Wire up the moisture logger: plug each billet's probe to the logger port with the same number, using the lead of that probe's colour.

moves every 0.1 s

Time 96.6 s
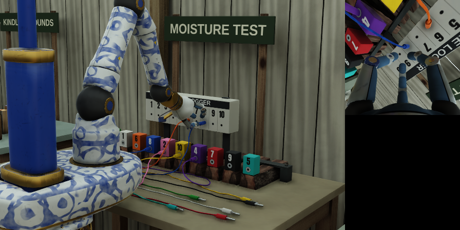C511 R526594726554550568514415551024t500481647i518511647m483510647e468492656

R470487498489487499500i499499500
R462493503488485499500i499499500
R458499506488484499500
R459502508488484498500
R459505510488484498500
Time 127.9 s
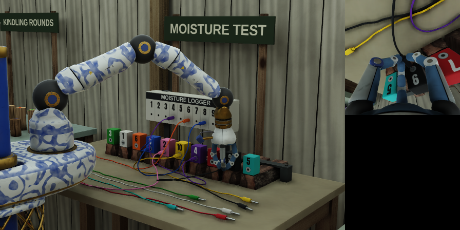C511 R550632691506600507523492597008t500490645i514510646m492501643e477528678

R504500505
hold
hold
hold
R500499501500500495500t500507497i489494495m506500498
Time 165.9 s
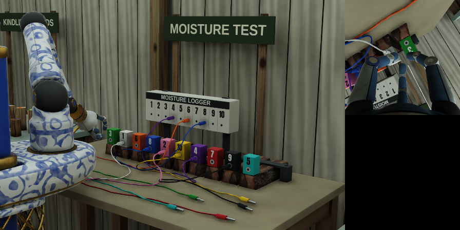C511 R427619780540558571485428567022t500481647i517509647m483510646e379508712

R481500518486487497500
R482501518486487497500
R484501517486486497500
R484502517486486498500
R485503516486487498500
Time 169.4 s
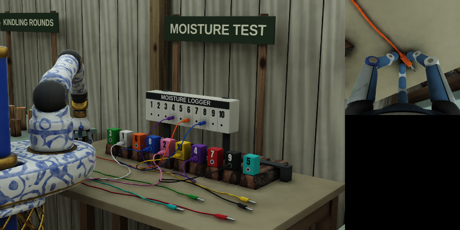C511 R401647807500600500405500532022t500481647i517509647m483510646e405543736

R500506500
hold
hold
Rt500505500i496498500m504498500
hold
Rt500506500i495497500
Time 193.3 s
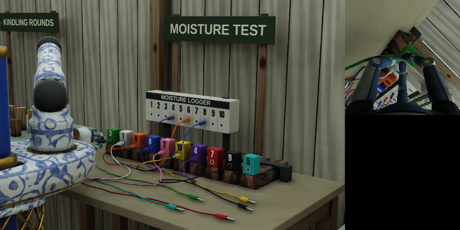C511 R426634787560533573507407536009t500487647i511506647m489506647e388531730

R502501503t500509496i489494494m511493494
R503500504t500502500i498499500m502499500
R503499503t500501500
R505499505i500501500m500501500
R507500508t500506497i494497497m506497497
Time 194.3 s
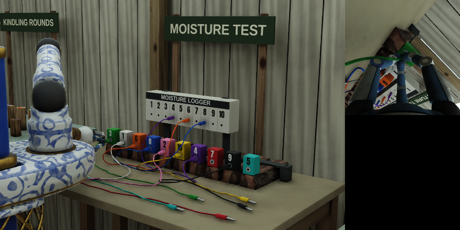C511 R428632790561531573506406535005t500486648i511500645m494498641e388533731

Rt500514494i486498495m509499499
R513505518t500511496i490501498m505502502
hold
R512505517i491499498m504501502
R505505510t500507496i495501499m500503503
R498504503t500500498i502505501m494507505
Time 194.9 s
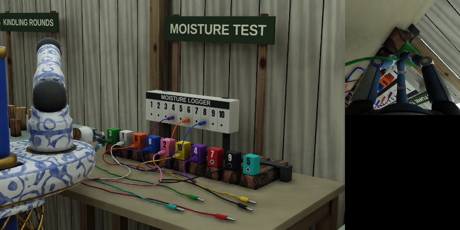C511 R428632789561531573506406535005t500486648i511500645m494499642e388532731

R496504500t500496498i506507501m489510505
R495502499t500494499i507508502m489510505
R495501497t500494499i505506501m489510504
R495500494t500496500m496504501
R497500495t500497500m499501500
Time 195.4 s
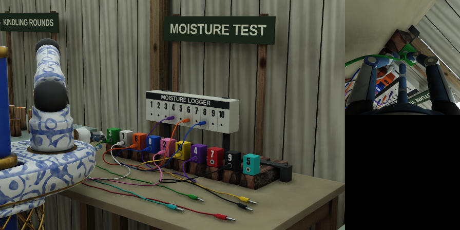C511 R425633788561531573506406535024t500480646i517510647m482510647e386533731

hold
Rt500499500
hold
Rt500501500i497499500m503498500
R502501501t500504500i496497500m505497500
R504502502i496497500
Rt500504501i495497500m505497500
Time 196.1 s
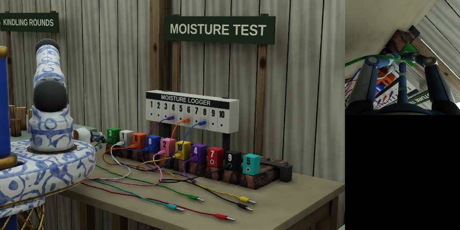C511 R426633788561531573506406535017t500482646i514508647m486508647e386533731

Rt500504501i495497500m505497500
R501500500t500505500i495498500
R501500501t500506500
R502500502t500504498i495497497m505497497
R502499502t500510495i488493492m513492492
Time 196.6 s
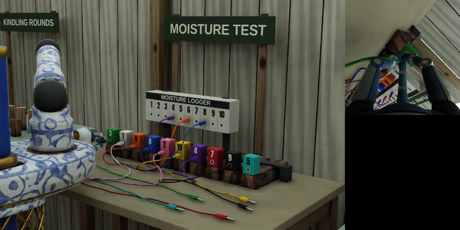C511 R426633788561531573506406535005t500489647i508505647m491505647e387533731

R504499504t500502500i499500500m501499500
R506499507t500501500i499500500m502499499
R509500510t500506497i492496496m509496495
R511500513t500513493i484492490m516492490
R513501516m517493490
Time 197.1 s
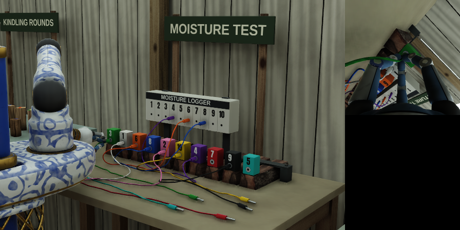C511 R427633790561531573506407535004t500488647i509502645m491501645e388533731

R516501519t500517491i480492488m520492489
R516502519t500520488i477491485m523492486
Rt500521488i476490484m524491485
Rm525491485
R509503511t500522487i475489483m526491484
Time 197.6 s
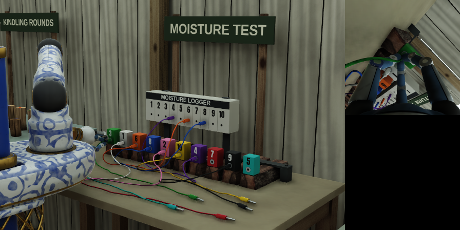C511 R429632792561531573506406535005t500488647i509501645m491500644e389533731

R508503510m525490484
R504503505t500515491i482493489m518494490
R499503499t500503496i496501497m504502498
R498501491498500502500t500494500i506507501m494507502
R498497485495500504500t500492500i508508501m492509502
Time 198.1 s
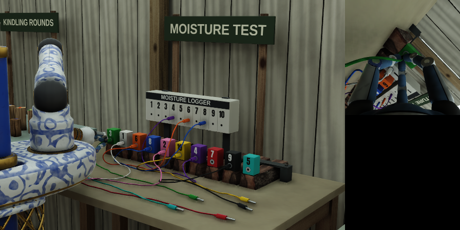C511 R429633790560533573507407536009t500486645i512506646m490504645e389532731

R499487482491501508500t500491502i508507502m491508503
R500480484487500510500t500495501i505504501m495504501
R500481488487496506500t500499500i501501500
R497485491489491501500t500501500
R495488493490488499500i499499500
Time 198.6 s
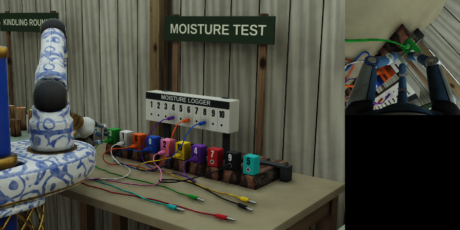C511 R427625783551552568511417555023t500480647i517510646m483510647e394514722

R495488492489486499500
R494489490489485498500
R493491488489485498500
R492492488488485498500
R492493488488485498500
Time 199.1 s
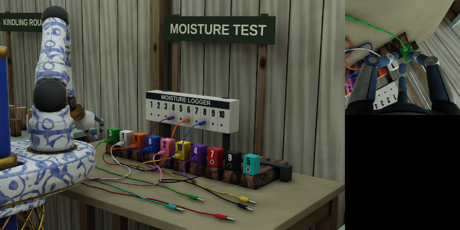C511 R424621778536564568494429570023t500481647i516510647m483510647e398503712

R491494487489485498500
R491495487489486498500
R491496486488486498500
R490496486488485498500
R489497486489485498500
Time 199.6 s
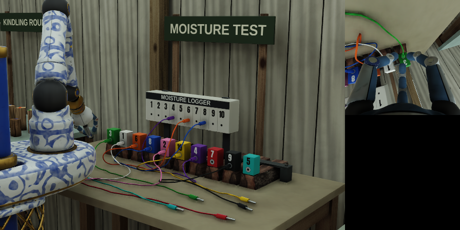C511 R418619770519577560468447578023t500481647i516510647m483510647e401495703

R489498486489485498500
R488500486488485498500
R488500485488486499500
R488501485488486499500
R488502484488485498500
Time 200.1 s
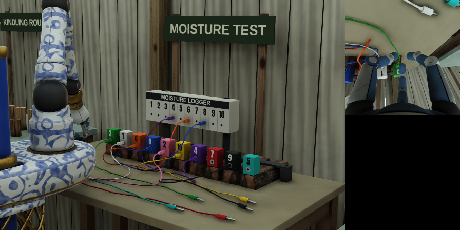C511 R411619762508588547446464576023t500481647i516510647m483510647e402491696

R487502484489485498500
R486503484489485498500
R486504483488485498500
R485505483488485498500
R484506482488485498500
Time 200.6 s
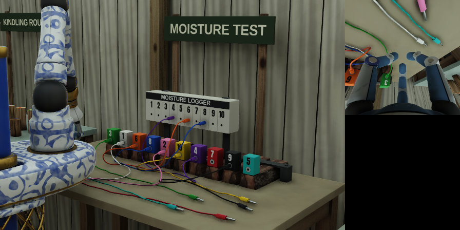C511 R403622752501596529425481564023t500481647i516510647m483510647e402490694

R483508481489486498500
R483510480489486498500
R482511479488485498500
R481513478488485498500
R481516479489486498500
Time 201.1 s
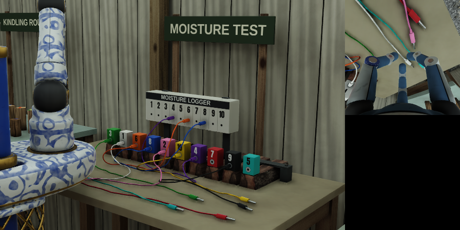C511 R393628741500600508410496544023t500481647i516510647m483510647e399492698

R485517483491488499500
R490516489493491500500
R495510494496496500500
hold
hold
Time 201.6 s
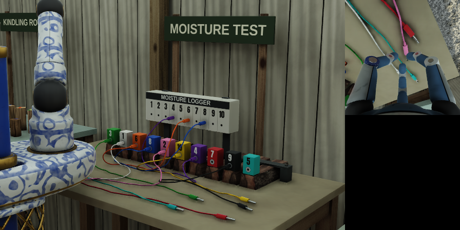C511 R389633736500600500406500534023t500481647i516510647m483510647e396496703

hold
R500505498500506500500
R498512495500512500500
R498517495500515500500
R499518498500516500500
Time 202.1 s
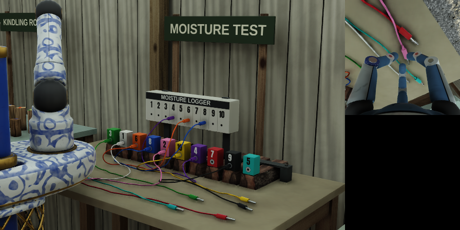C511 R389639735500600500413500550023t500481647i516510647m483510647e394499706

R500519499500516500500
R500518499500515500500
R500516499501513500500
R500513500501511500500
R500509500500509500500
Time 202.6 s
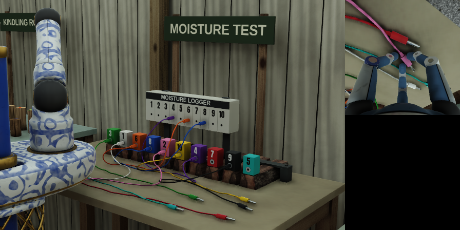C511 R388647735500600500428500569023t500481647i516510647m483510647e391505713

R500506500500506500500
R500503500500503500500
hold
Rm500499500
hold
Rt500503500i498500500m502499500
Rt500505500i496498500m503498500
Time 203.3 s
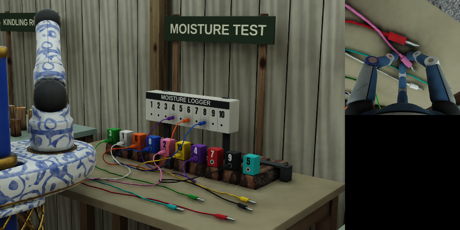C511 R388647735500600500431500572022t500481647i517509646m484510646e391506714

hold
R500503500t500505500i499499500m504498500
Rt500501499i498499499m502499499
Rt500505497i493496496m507497496
Rt500509495i487493493m511494493
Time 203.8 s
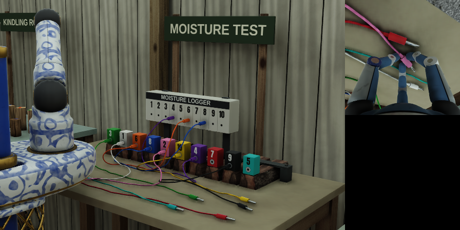C511 R388647735500600500431500572016t500485646i515508646m486508646e391506714

Rt500510496i485492493m512494494
Ri487493493
R501502500i487493494
Rt500507496i487492494m509497496
R501500500
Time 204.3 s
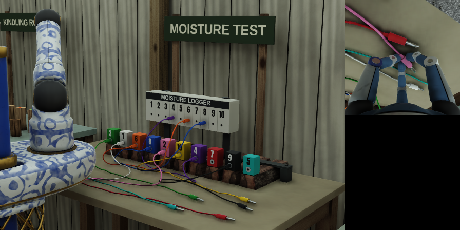C511 R388648734500600500431500572010t500488645i514509645m490503644e391506714

R501497500
R502488500500501500500
R504476501500503500500
R513464503500506500500e505475472
R522458505500507499500e509473467
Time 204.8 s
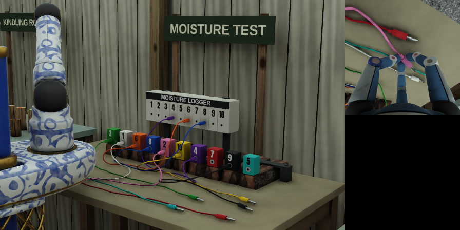C511 R391638735500600500434500575010t500488645i514509646m490502643e393499707

R530457507500509500500e515475468
R536461509500509500500e518480473
R540465511500510500500
R543469512500511499500
R545472512500512499500
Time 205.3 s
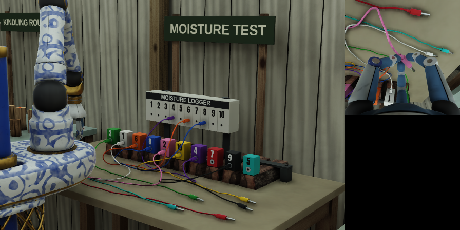C511 R410618740500600501448499586010t500488645i514509646m490502643e402489693

R546474513500512499500
R547477514500513499500
R549479514500514499500
R549481515500514499500
R549483516501514500500
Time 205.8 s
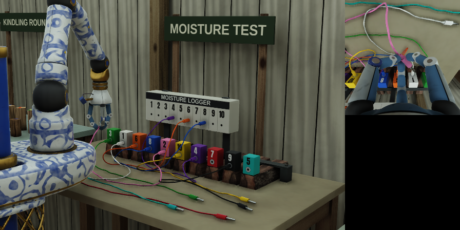C511 R435606747500600501470499596010t500488645i514509646m490502643e409489692

R549485517501516500500
R550487517500517499500
R550489518500517499500
R549492520501517499500e515517523
R549496522501518499500
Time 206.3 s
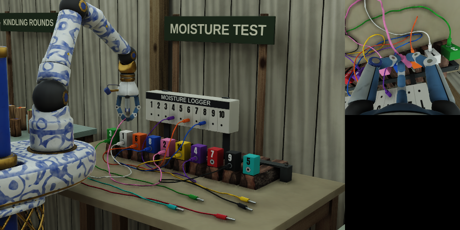C511 R461600756500600501500499600009t500488645i514509646m490502643e418495701

R546499524501518499500
R536503522501515499500
R524506517501511499500
R511504509501506499500
hold
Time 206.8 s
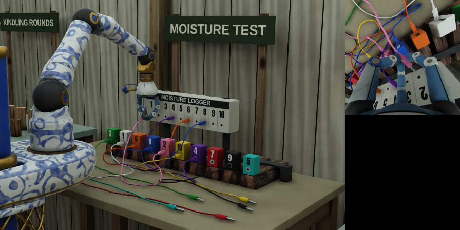C511 R478601766501600501524498597009t500488645i514509646m490502643e425505711

hold
R499500500
R500500501
R502499504502501498500
R504497507504501497500
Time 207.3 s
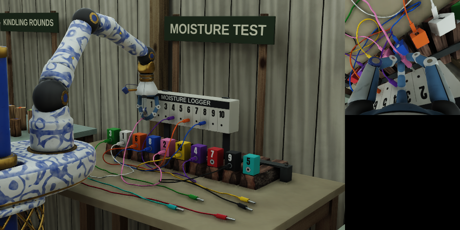C511 R478601767503600503524497597009t500488645i514509646m490502643e425505711

R505498508
R505499508502500499500
R506500508
R506500507501500499500
R504501504503500497500
